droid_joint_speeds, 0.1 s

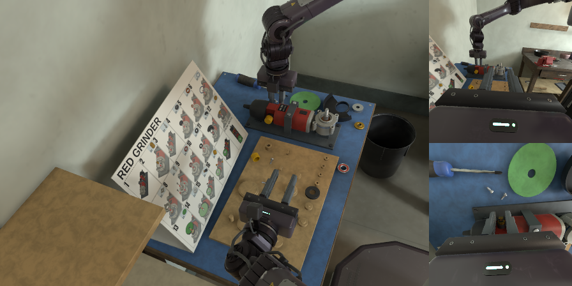R joints 78 30 -109 62 -63 2 34, 562 -236 50, 0 0 -100, -100 0 0, 20. L joints 51 69 -95 95 4 64 -131, 411 149 213, 0 -100 0, -100 0 0, 30. Torso joints 848. Base. Camera 268 613 898, 36 -55 -75, -90 -43 -12

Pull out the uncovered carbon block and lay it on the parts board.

[0.00, 0.00, 0.00, 0.00, 0.00, 0.00, 0.00, 0.84, 0.00, 0.00, 0.00, 0.00, 0.00, 0.00, 0.00, 0.73, 0.000, 0.000, 0.000, 0.00]
